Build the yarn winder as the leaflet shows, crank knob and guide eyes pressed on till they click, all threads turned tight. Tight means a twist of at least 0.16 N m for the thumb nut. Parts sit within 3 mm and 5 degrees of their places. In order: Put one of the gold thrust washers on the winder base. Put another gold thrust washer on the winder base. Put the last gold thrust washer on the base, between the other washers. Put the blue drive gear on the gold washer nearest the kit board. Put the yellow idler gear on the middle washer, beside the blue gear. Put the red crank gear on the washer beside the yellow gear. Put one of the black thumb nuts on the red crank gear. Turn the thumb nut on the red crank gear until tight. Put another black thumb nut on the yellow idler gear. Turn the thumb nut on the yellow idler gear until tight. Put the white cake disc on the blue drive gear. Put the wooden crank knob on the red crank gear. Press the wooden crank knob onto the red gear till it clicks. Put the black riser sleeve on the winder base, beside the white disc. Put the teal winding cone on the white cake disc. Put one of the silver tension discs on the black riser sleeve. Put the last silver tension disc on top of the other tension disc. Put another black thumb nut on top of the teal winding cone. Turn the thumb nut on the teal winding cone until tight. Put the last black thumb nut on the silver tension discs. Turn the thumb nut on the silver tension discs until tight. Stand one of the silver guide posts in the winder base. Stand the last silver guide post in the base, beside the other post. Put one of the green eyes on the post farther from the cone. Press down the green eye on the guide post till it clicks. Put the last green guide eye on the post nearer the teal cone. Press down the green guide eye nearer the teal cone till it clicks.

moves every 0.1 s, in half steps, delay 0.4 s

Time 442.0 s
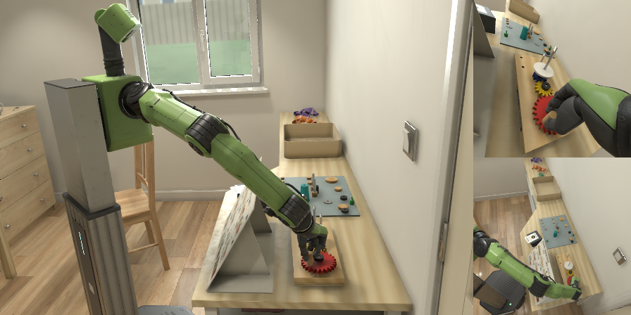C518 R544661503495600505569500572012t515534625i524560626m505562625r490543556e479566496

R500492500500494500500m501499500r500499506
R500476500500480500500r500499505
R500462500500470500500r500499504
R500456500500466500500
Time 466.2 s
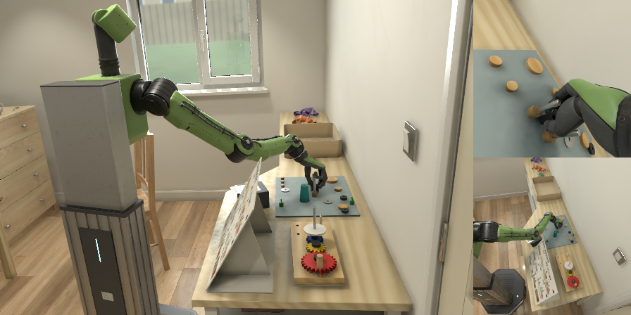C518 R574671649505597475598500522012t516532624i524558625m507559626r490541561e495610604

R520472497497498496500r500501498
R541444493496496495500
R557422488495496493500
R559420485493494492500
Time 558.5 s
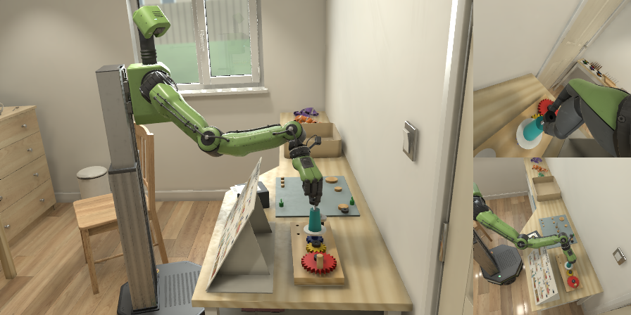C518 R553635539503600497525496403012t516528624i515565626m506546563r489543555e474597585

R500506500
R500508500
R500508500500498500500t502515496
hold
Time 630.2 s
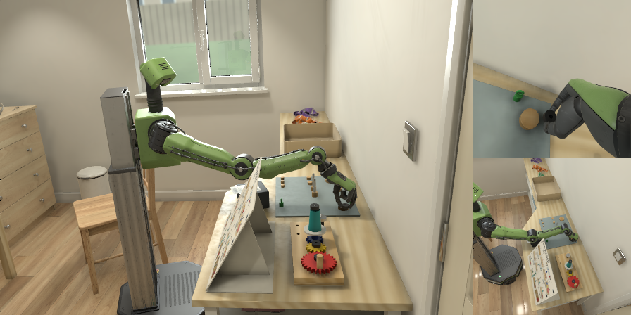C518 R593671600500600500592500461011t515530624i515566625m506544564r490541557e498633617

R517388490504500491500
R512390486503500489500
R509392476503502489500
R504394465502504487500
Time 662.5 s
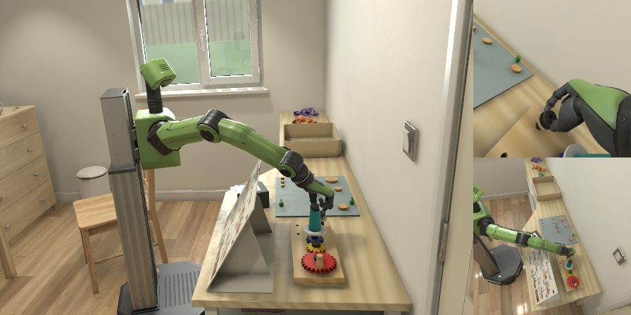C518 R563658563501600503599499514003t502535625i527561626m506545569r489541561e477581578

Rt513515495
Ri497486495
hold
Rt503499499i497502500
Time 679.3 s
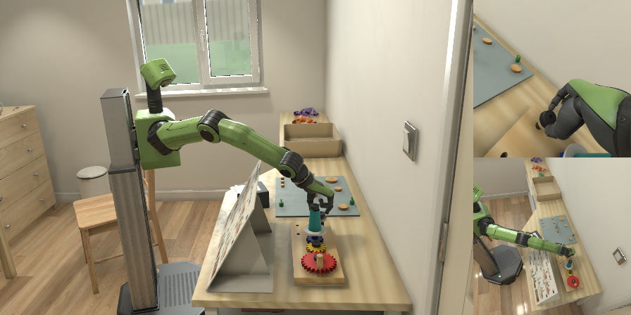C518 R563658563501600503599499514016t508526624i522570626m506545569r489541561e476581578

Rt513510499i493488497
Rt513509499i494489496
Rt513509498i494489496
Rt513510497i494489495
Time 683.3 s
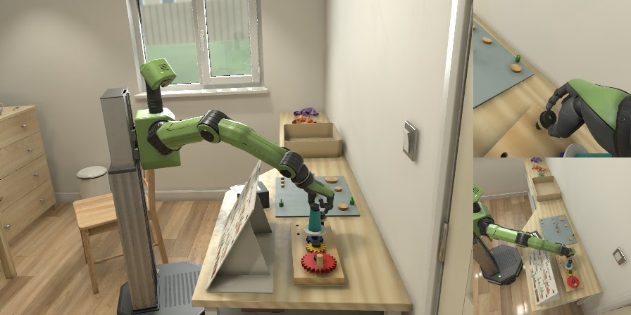C518 R563659563501600503599499514010t500530624i530565626m506545569r489541561e477581578

Rt513509499
Rt513510498i494489496
Rt513511497
Rt513512496i494488495
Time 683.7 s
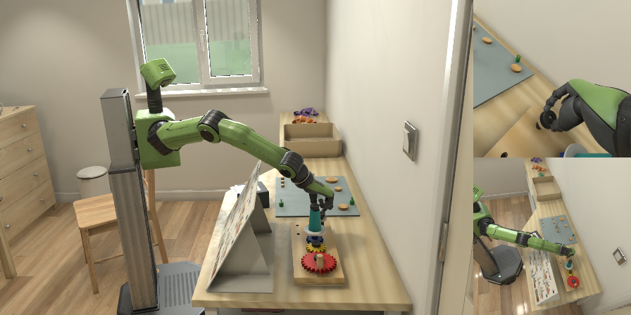C518 R563659563501600503599499514002t501536624i528561625m506545569r489541561e477581578

Rt512514495i494487494
Rt512515495i494487495
hold
Rt509516494i497485495
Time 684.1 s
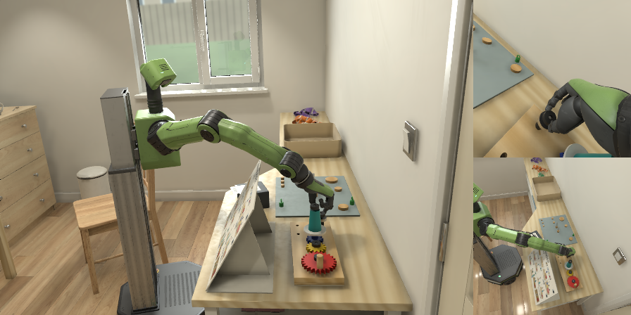C518 R563658563501600503599499514007t506532625i525563626m506545569r489541561e476581578

Rt503499499i497501500
Rt501497499i498504500
Rt500496500i500505500
Rt497497500i504503500
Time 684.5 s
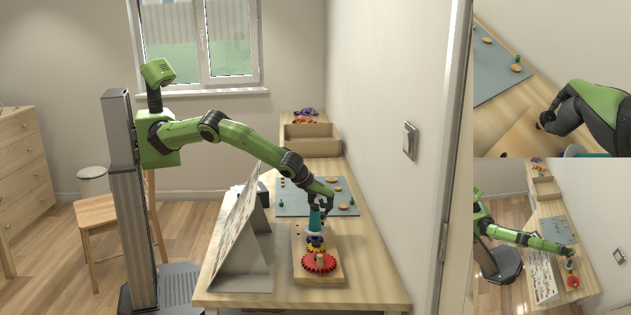C518 R563659563501600503599499514011t513530625i517566626m506545569r489541561e476581578

Rt491500500i510500500
Rt486504500i514495500
Rt486507500i513493500
Rt493509500i506492499
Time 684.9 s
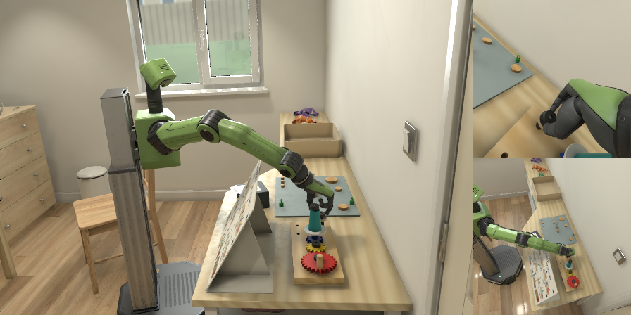C518 R563659563501600503599499514017t514526624i516571625m506545569r489541561e477581578

Rt503512499i498489498
Rt510515498i493486496
Rt511514498i492486496
Rt513509499i494490497
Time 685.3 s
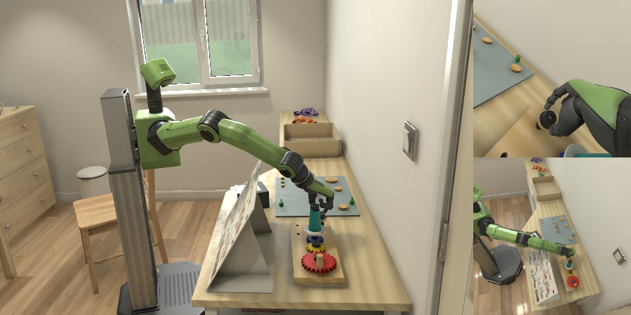C518 R563659563501600503599499514008t499531625i531564625m506545569r489541561e477581578

hold
Rt513509498i495490496
hold
Rt512511497i494489496
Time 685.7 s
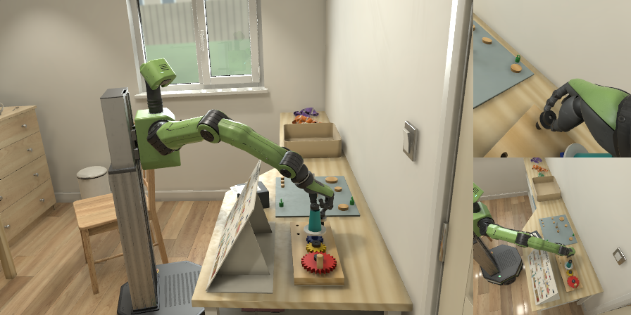C518 R563659563501600503599499514002t501536624i528560625m506545569r489541561e477581578

Rt512512496i495488495
Rt512513496i495488495
hold
hold
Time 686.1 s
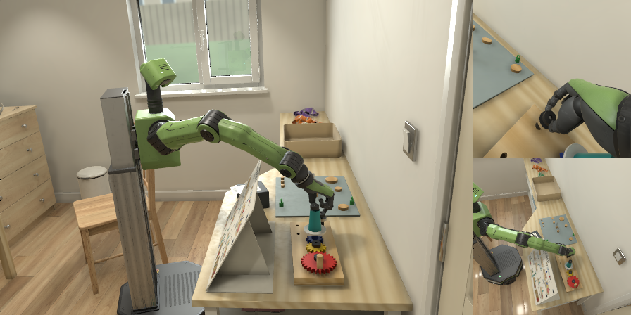C518 R563659563501600503599499514007t505533625i525563626m506545569r489541561e477581578

Rt499498500i500502500
Rt498496500i501504500
Rt497496500i502504500
Rt495499500i505501500
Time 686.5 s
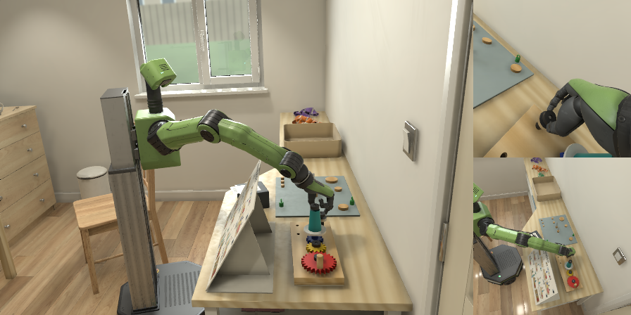C518 R563659563501600503599499514010t509531625i521565625m506545569r489541561e476581578

Rt493503500i508497500
Rt492506500i508495500
Rt495507499i505494499
Rt501509499i499492499
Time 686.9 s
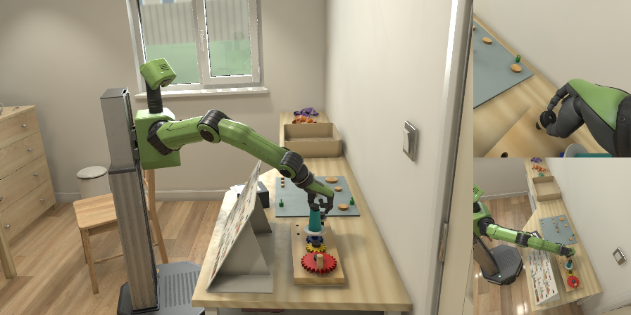C518 R563659563501600503599499514015t507527625i523569625m506545569r489541561e476581578

Rt509512498i494487497
Rt512514498i492485496
Rt513509499i494489497
hold
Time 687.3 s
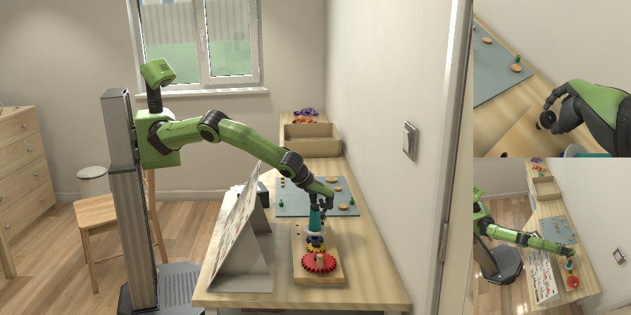C518 R563659563501600503599499514006t499533624i531563625m506545569r489541561e477581578

Ri495490496
hold
hold
hold
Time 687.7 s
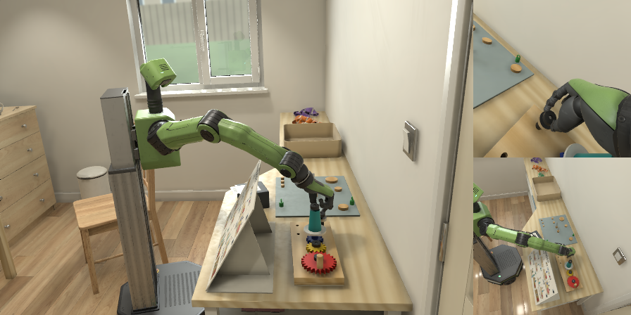C518 R563659563501600503599499514003t502535624i528561626m506545569r489541561e477581578

Rt511510498
hold
hold
Rt506513498i496488496
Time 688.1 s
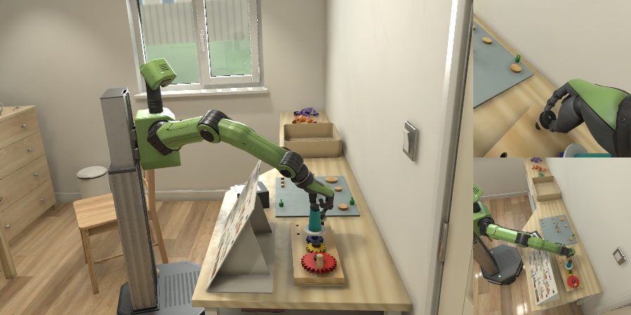C518 R563659563501600503599499514004t503534625i527562625m506545569r489541561e476581578

Rt501506499i500495498
Rt495499500i503501500
Rt496497500i503503500
Rt501495500i498506500
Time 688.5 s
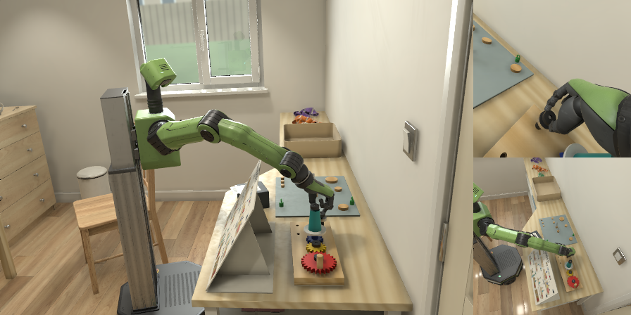C518 R563659563501600503599499514005t504533625i527562625m506545569r489541561e477581578

Rt508493500i492507500
Rt513494500i487506500
Rt501500500i499500500
Rt499500500i500499500m500499501r500500501
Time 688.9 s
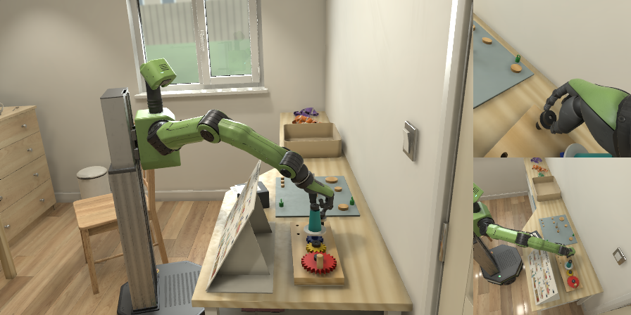C518 R563659563501600503599499514008t500532625i530564625m506545569r489541561e477581578

Rt505497500i495500500m500499504r501499504
Rm500499504r501499504
Rt506509500i494499500m500499504
Rt502507500i498496500
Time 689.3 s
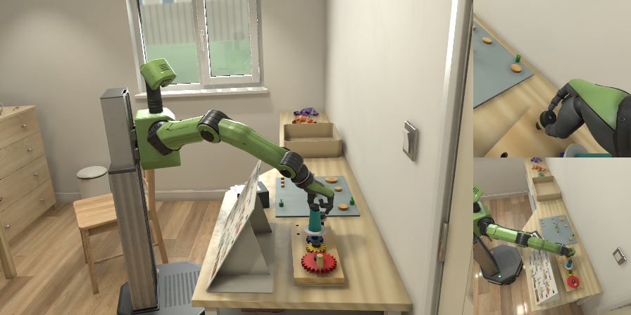C518 R563659563501600503599499514015t508527625i522569626m506545569r489541561e477581578

Rt501507500i500495500r500500501
Rt501501499i500494500
Rt501508498i501495499m500500499
Rt501514496i501490497m500500497r500500498
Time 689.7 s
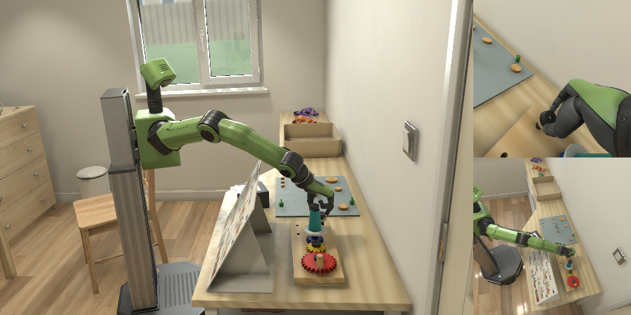C518 R563659563501600503599499514012t514529625i515569626m506544574r490540565e477581578

R498500501t502519494i502486495r500500497
Rm500500497r500500497
Rt502517495i502486496m500500497r500500497
Rm500500497r500500497
Rm500500497r500500497
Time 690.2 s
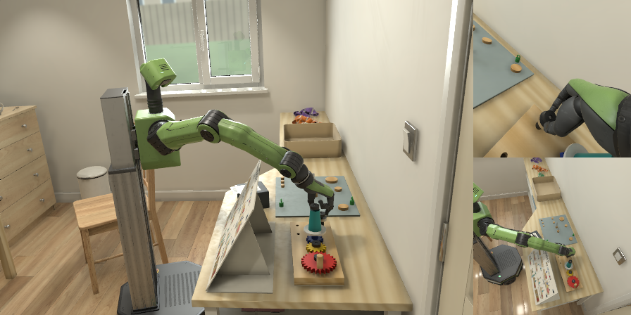C518 R563659563501600503599499514010t514530625i515567626m506544573r490540565e477581578

hold
Rm500500497r500501497
hold
Rm500500497r500501498
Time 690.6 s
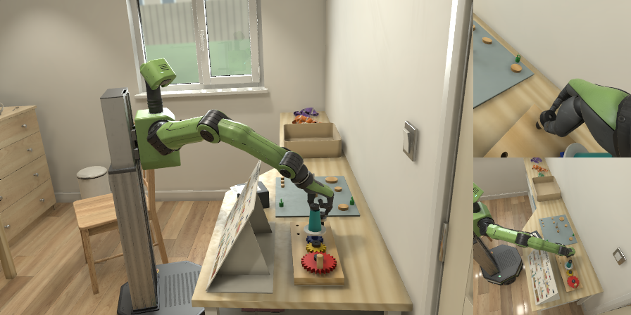C518 R563659563501600503599499514010t514531625i515567625m507544569r490540561e476581578

hold
Rm500501498r500501498
hold
hold
Rm500501499r499501499
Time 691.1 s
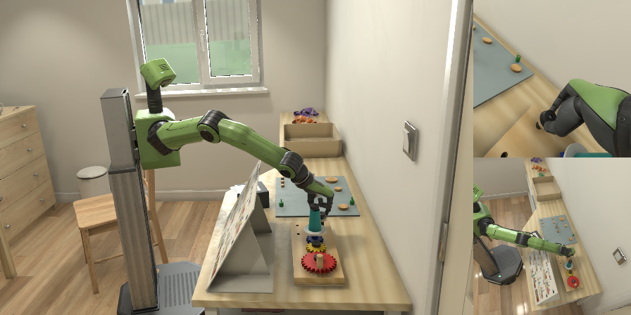C518 R563659563501600503599499514010t514531625i515567625m507544565r490541558e476581578

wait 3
Rt501513497i502488497m500500501r500500501
Rt500500499i500501500m500500502r500499502
Rt499495500i500505500m500500503
Rt495497500i504504500r500499502
Rt489500500i510500500m500500502r500500502
Rt485505500i514495500m500499502r500500502
Rt487508500i512493500
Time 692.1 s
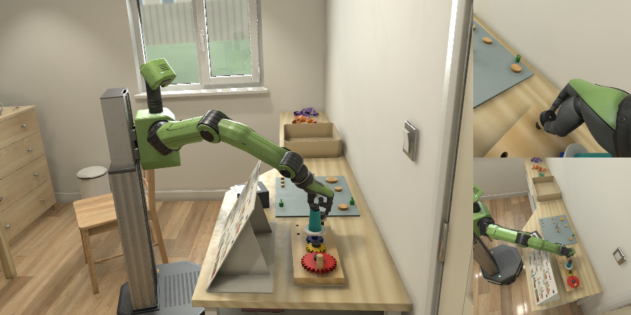C518 R563659563501600503599499514012t514530625i515567625m507545564r489543556e476581578

Rt496509499i505492499m500500502r500500501
Rt506513499i497489498r500500501
Rt512515499i493485496
Rt514509500i494489497
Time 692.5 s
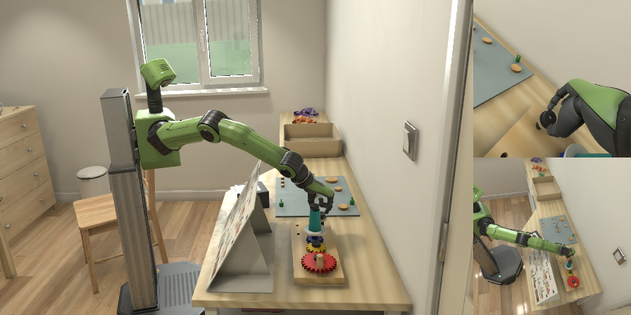C518 R563659563501600503599499514014t503528625i525569625m507545567r489542559e477581578

Rr500500501
Rt513509498i494490496m500500501
Rt514510498i494489496
Rt513511496i493489495
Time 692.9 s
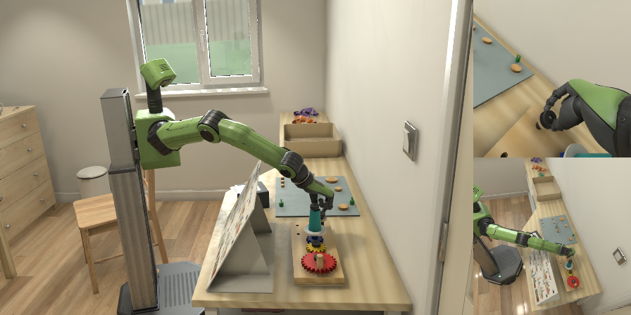C518 R563659563501600503599499514001t500537625i529561625m507545568r489542560e476581578

Rt514513496i494488495
Rt514514495i494487495
Rt514515495i495486495
Rt514516495i497486496
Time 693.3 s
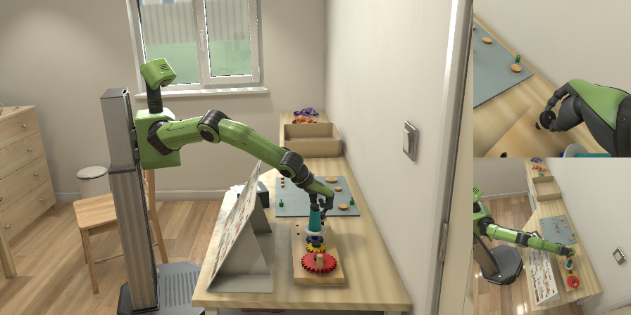C518 R563659563501600503599499514005t503534625i526563626m507545569r489542561e476581578

Rt510499500i497502500
Rt510497500i498504500
Rt508495500i498505500
Rt500497500i500503500
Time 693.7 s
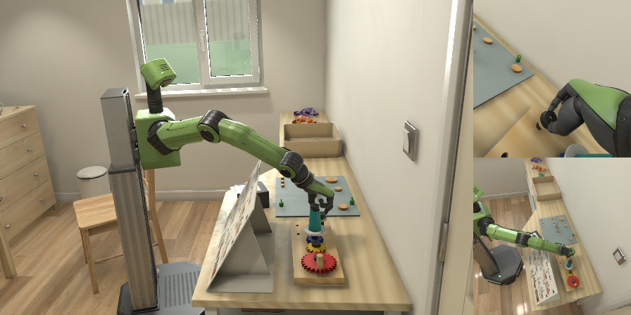C518 R563659563501600503599499514009t506531624i517565625m507545569r489542561e476581578

Rt492500500i507500500
Rt485504500i513496500
Rt485508500i515493500
Rt491509500i509492500
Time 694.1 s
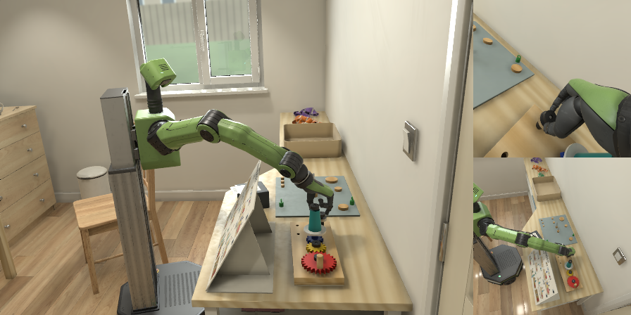C518 R563659563501600503599499514015t515527624i515570625m507545569r489542561e476581577

Rt501511500i501490499
Rt509514499i494486497
Rt512515498i492486495
Rt513510499i493490496
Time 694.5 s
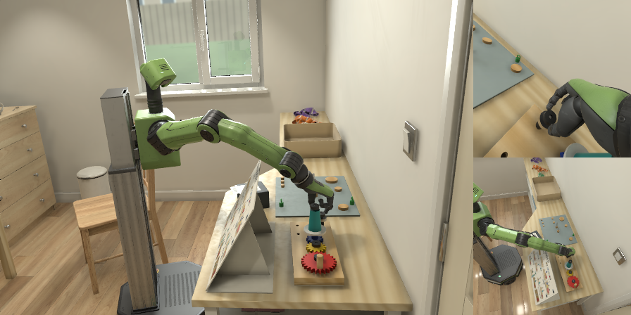C518 R563659563501600503599499514010t499531625i530566626m507545569r489542561e476581578

Rt514509499
hold
Rt516510498i494489496
Rt516510497i493489495
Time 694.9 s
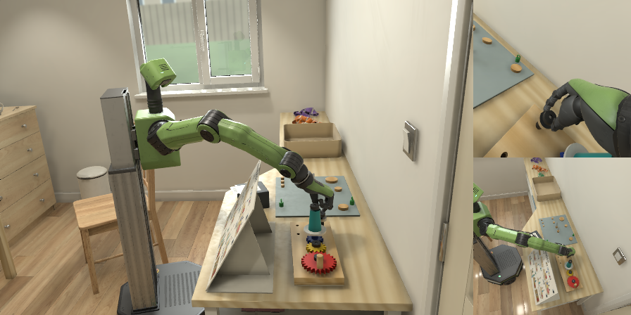C518 R563659563501600503599499514001t500537625i529561626m507545569r489542561e476581578

Rt517511496i493489495
Rt518512496i494488495
Ri495487496
Ri496487496
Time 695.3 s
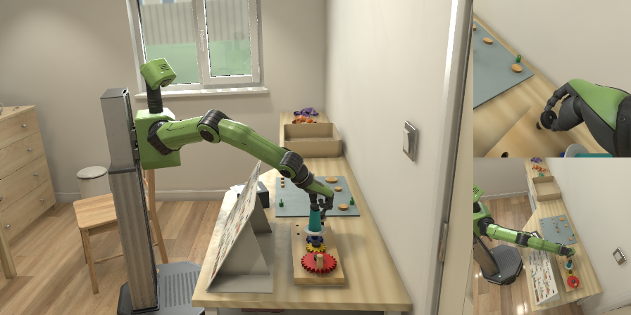C518 R563659563501600503599499514002t500536624i526562625m507545569r489542561e476581577

Rt512496502i495503500
Rt513493502i497506500
Rt508493501i500505500
Rt498497500i505502500
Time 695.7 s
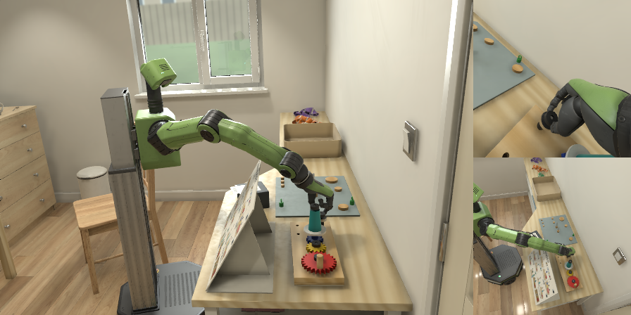C518 R563659564501600503599499515007t501533623i520565625m507545569r489542561e476581577

Rt489502500i511497500
Rt486507500i514494500
Rt489509499i510492499
Rt498510500i503491499
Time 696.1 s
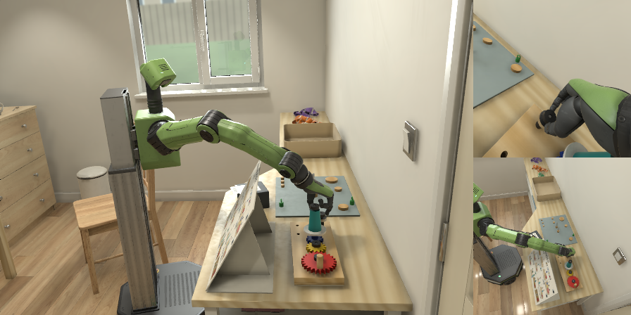C518 R562658563501600503599499514016t513527625i516571626m507545569r489542561e476581577

Rt507513499i496488497
Rt512514499i493486496
Rt514509500i494490497
Ri494490497
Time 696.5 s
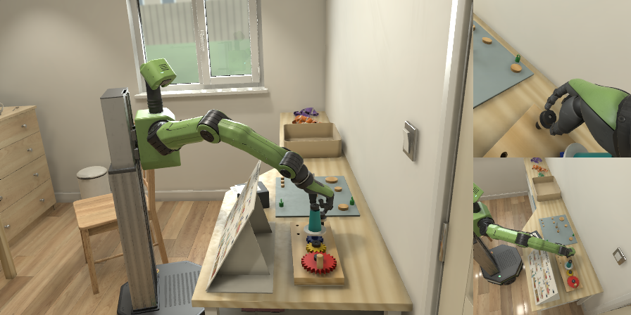C518 R563659563501600503599499514009t499532625i530566625m507545569r489542561e476581578

Rt513509499
Ri494490496
Rt514510498
Rt515510497i494489495
Ri494489496
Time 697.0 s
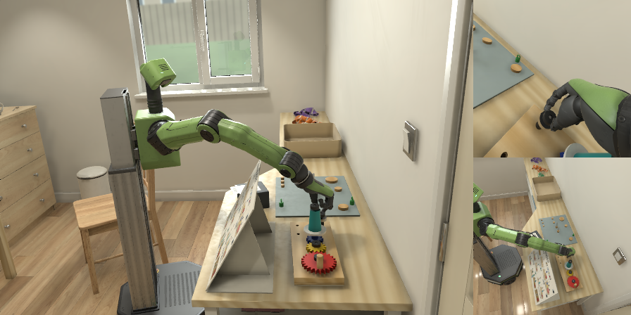C518 R563659563501600503599499514002t501536625i528561625m507545569r489542561e476581578

Rt516511497
hold
Rt513512498i497489496
Rt510504500i498496498
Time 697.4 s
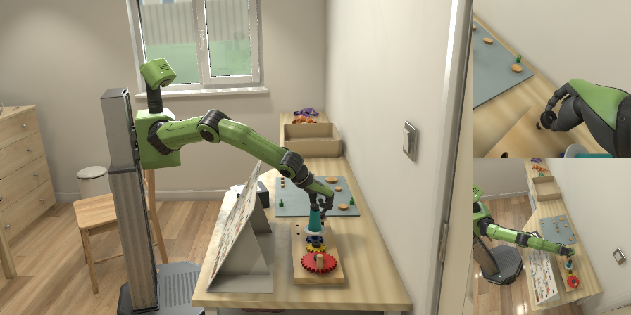C518 R563659563501600503599499514003t501536624i525562625m507545569r489542561e476581578

Rt507495502i499505500
Rt507492502i499507500
Rt508493501i498506500
Rt507496500i497503500
Rt507498500i495502500
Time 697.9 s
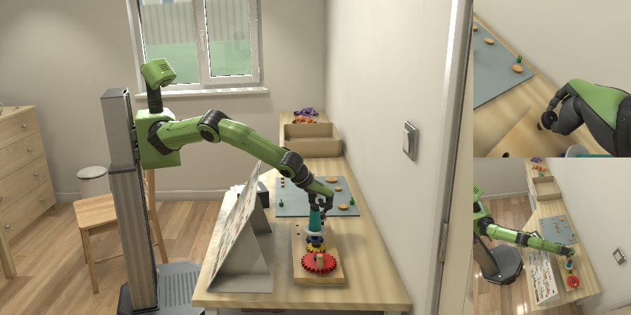C518 R563659563501600503599499515004t500535623i522563625m507545569r489542561e476581577

Ri495501500
Rt499500500i500499500m500500501
Rt502498500i499498500m500499504r501499504
Ri499498500r501499505
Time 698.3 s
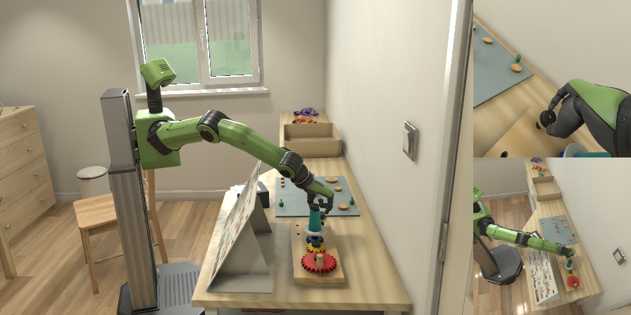C518 R563659563501600503599499514016t509527624i520571625m507545569r489542561e476581577

Rt503496500i498501500m500499504
Rr500499502
hold
Rt500499500
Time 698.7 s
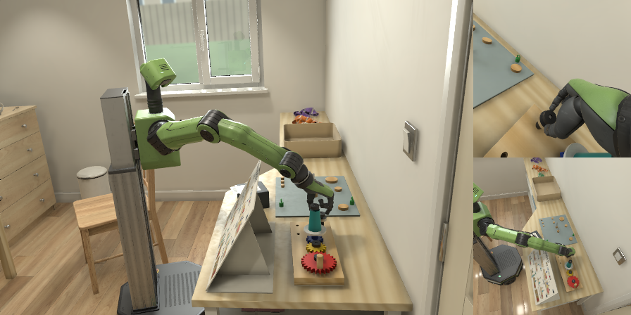C518 R563659563501600503599499514017t512526625i517571625m507545571r490541562e476581578

R500498500
R499482503500494500500
R497466507500486500500
R492458521498476501500
R485460537499470503500
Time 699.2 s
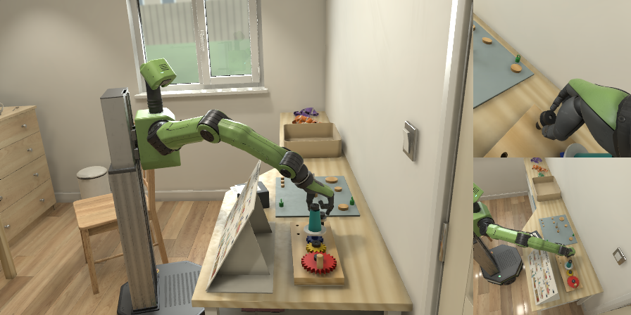C518 R563659563501600503599499514021t515522625i515572625m507544575r490540566e476581578

R481462549500464504500
R478468553502462503500
R477470556501462502500
R476472557501462502500
